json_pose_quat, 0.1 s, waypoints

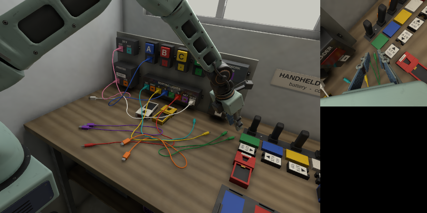R 672 -352 891, 48 -30 -82, -54 -84 -1, 28. Base. Camera -10 -394 1307, 75 42 -52, 53 -84 8
{"arm": {"position": [0.672, -0.352, 0.891], "rotation": [0.080, 0.916, -0.268, 0.286], "gripper": 0.028}, "base": [0.000, 0.000, 0.000]}

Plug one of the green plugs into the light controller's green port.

{"arm": {"position": [0.672, -0.351, 0.863], "rotation": [0.081, 0.916, -0.270, 0.287]}}
